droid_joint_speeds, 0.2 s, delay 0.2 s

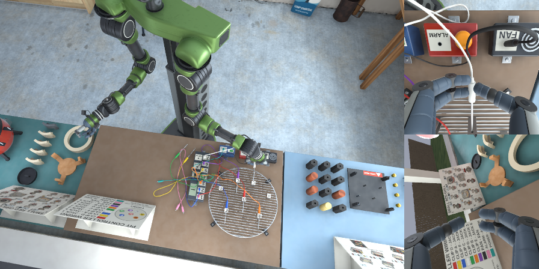R joints -12 -20 121 -69 -17 -121, 550 -198 1112, 81 -15 -57, -58 -7 -81, 22, tips 0 -20 129, 12 20 131, -12 19 131. L joints 94 -7 104 -15 -60 -157, 27 617 924, -1 -1 -100, -40 92 0, 4, tips 0 12 127, 12 -10 130, -12 -10 130. Torso joints 778. Base. Camera 586 666 2389, -32 -25 -91, -62 79 0

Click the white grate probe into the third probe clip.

[0.00, 0.00, 0.00, 0.00, 0.00, 0.00, 0.82, 0.000, 0.000, 0.000, 0.000, 0.000, 0.000, 0.000, 0.000, 0.000, -0.03, 0.01, -0.02, -0.02, 0.00, 0.04, 1.00, 0.000, 0.000, 0.000, 0.000, 0.000, 0.000, 0.000, 0.000, 0.000, 0.000, 0.000, 0.000, 0.00]
